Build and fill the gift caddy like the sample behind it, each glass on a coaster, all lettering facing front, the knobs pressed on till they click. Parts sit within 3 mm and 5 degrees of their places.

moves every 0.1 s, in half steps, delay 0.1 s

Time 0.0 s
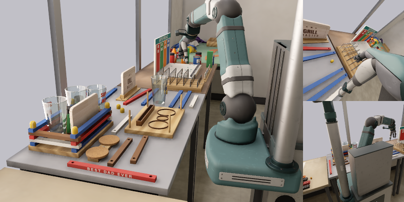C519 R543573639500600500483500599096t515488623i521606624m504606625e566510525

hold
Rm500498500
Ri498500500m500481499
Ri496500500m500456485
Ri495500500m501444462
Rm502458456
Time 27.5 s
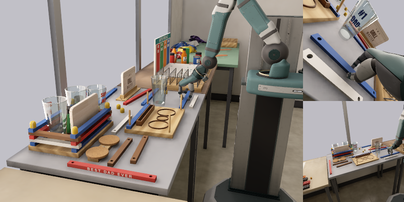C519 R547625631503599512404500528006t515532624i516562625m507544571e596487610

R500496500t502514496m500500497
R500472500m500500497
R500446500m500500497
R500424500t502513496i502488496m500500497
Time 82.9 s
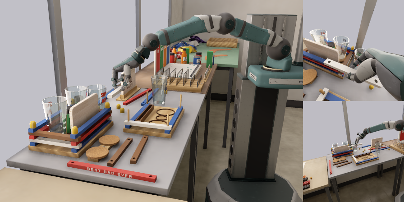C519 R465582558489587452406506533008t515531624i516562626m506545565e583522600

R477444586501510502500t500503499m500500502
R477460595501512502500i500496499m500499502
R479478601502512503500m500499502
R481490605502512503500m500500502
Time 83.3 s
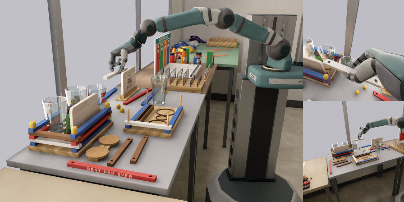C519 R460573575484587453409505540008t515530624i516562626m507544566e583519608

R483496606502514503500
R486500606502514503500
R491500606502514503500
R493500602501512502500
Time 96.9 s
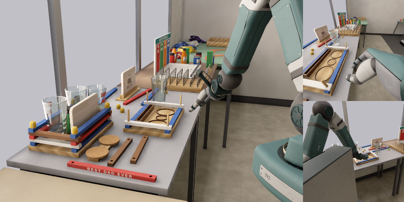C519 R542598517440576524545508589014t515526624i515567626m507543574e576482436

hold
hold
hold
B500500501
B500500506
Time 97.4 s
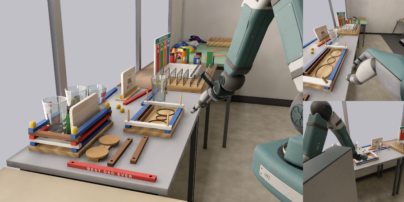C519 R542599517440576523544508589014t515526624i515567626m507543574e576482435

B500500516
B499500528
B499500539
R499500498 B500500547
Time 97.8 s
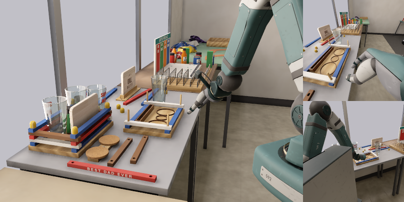C519 R535599513438576519539508592014t515526624i515567626m507543574e573482434

R497500499500500500500 B501500555
B501500563
B500500570
B500500574
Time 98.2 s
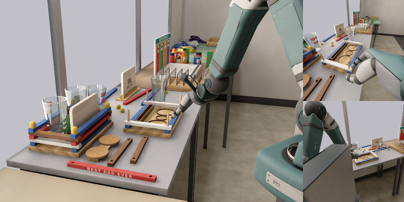C519 R514599497436576506519508598014t515526624i515567626m507543574e568482428

B501500576
R499500498 B501500578
B501500579
B501500577
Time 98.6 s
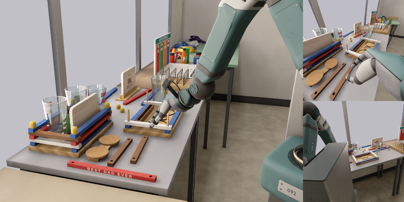C519 R494599474436576491496508600014t515526624i515567626m507543574e563482419

B502500573
B501499569
B501499564
B501499556
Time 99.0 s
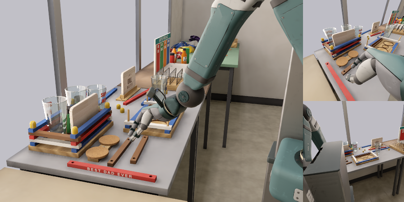C519 R482599452439576479477508597014t515526624i515567626m507543574e560482410

R500498500 B501499548
B501499539
R501500502 B501499528
B501499517
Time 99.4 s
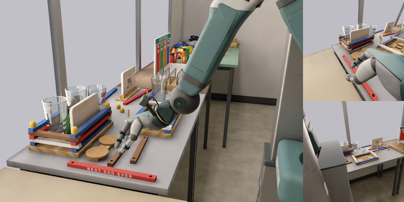C519 R477598435442576471464508593014t515526624i515567626m507543574e559482405

B501499507
R500500500 B506499501
B514499499
B523499503
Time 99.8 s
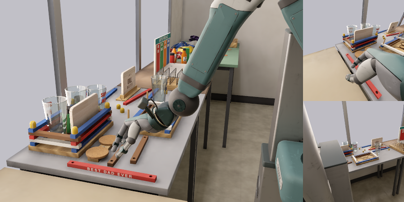C519 R476599432442576471464508593014t515526624i515567626m507543574e558482403

B532500508
R500500500 B541500510
B549501509
B555501509
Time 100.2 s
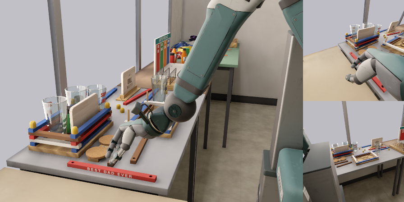C519 R471599419442576471464508593014t515526624i515567626m507543574e553482387

B560501508
B563502506
B566502506
B568502503
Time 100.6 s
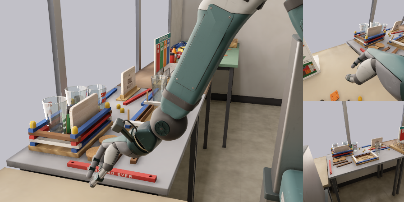C519 R462599393443576470463508593014t515526624i515567626m507543574e544482360

B569502501
B567502501
B564502499
B560501498
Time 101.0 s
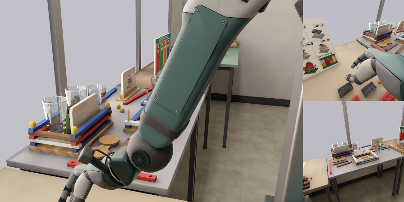C519 R453599363443576470462508592014t515526624i515567626m507543574e535482332

B555501497
B548501498
B541501498
B533501497
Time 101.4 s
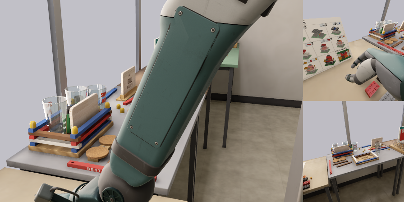C519 R446599342443576470463508592014t515526624i515567626m507543574e528482311

B524501497
B514501497
B505501497
B500501492
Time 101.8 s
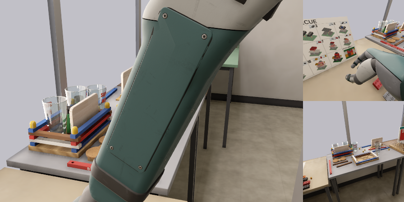C519 R443599334442576471463508593014t515526624i515567626m507543574e526482305

B499501483
B500501471
R500500500 B500501459
B500501447
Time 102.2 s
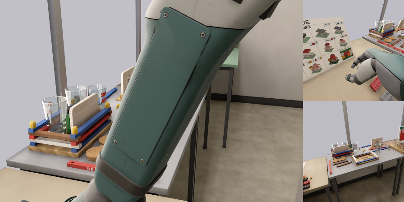C519 R445599342441576474469508595014t515526624i515567626m507543574e526482309

R501500502 B500501439
B500501433
B500501428
R501500502 B501501424
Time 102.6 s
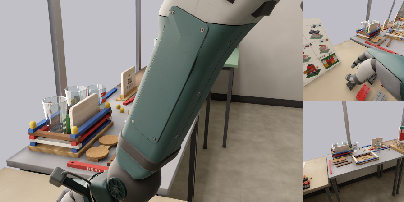C519 R458599369437576488491508599014t515526624i515567626m507543574e529482317

B501501423
B500501423
B500501427
B500501433
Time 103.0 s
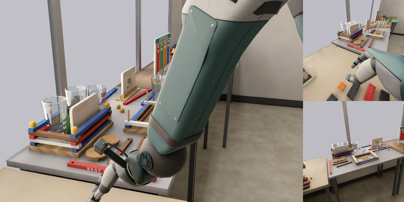C519 R476599393436576503514508599014t515526624i515567626m507543574e534482326

B501501440
B501501448
B501501458
R500498500 B500501469
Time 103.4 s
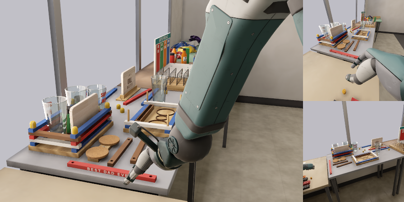C519 R492599406437576513530508595014t515526624i515567626m507543574e538482331

B500501481
R499500498
hold
hold
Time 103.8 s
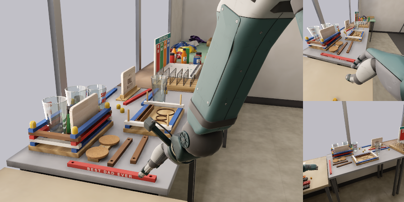C519 R496598409437576515533508594014t515526624i515567626m507543574e539482332

hold
R497500504 B500500500
R486504524
R472508548
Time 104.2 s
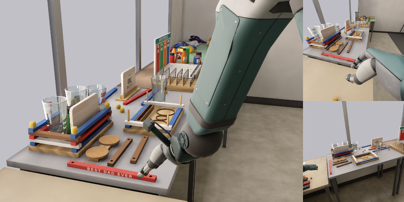C519 R494599411437576515533508594014t515526624i515567626m507543574e538483334

R458512569500498500500
R451514580
R449514586501498502500
R448516587
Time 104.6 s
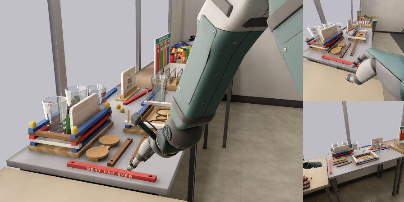C519 R485601425437576514531508595014t515526624i515567626m507543574e533491344

R449518586
R448524584503498501500
R453534579
R459546571
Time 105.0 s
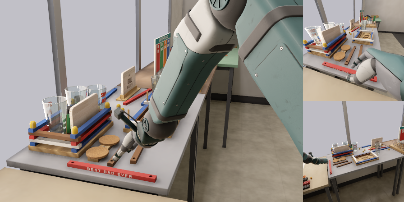C519 R473607445436576514530508595014t515526624i515567626m507543574e527504355

R473550550501500502500
R487546526
R496528509
hold
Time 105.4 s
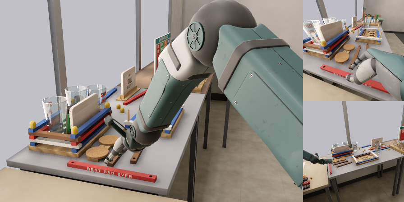C519 R468616452436576514530508595014t515526624i515567626m507543574e523514361

hold
hold
hold
R501512502
R500522500
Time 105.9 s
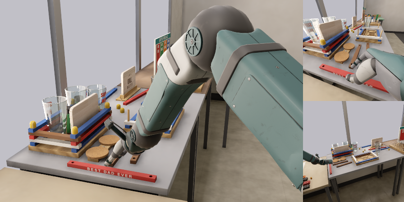C519 R468617452436575514530508595014t515526624i515567626m507543574e523515361

R500526500
R500524500
R502522499
R502522499t500505500i500494500
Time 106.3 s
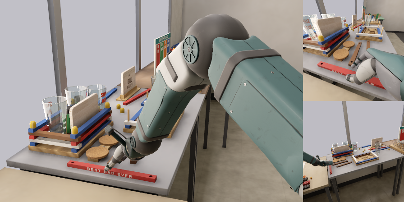C519 R469623452436575514530508595014t515526624i515567626m507543574e522518363

R500514500
R500508500t500505500
Ri501496498
Rt501508498i502492497m500500498
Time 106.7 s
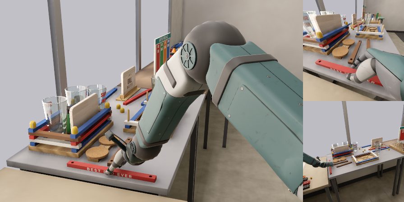C519 R469625452436575514530508595008t515530625i515562626m507543574e522520364

R500502500t501512496i502488496m500500497
Rt501509497i501492498m500500497
Rt500505499i500495499m500500497
Rt500505499m500500497
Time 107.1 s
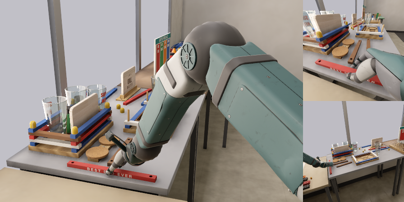C519 R469625452436575514530508595007t515531624i516561625m507543571e522520364

R500496500m500500497
R500474500m500500497
R501448497
R506424490m500500497
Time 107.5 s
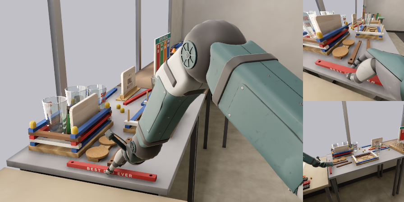C519 R469620452436575514530508595007t515530624i515561625m507543567e523516362

R512412480502498499500
R516410468503498498500t501506498m500501498
R520414459503498498500
R525420450503498498500t501507498i501494498m500501499
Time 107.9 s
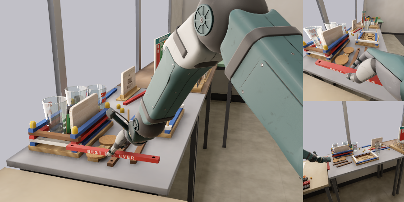C519 R472601446436575515529505596007t515531624i515562625m507544565e528501352

R529424445503498498500t501509498i501491498m500501499
R531432441503498498500t501510497i501490497m500501498
R530440440505496497500t502512497i502488497
R523454451t501513496i502487495
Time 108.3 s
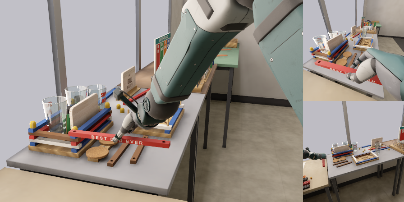C519 R479586434437576517527501596007t515531624i515561625m507545563e535487339

R516468463502498499500i502487496
R508484482t501510498i502490497
Rt501507498i501494498
Rt501505499i501495499m499499501
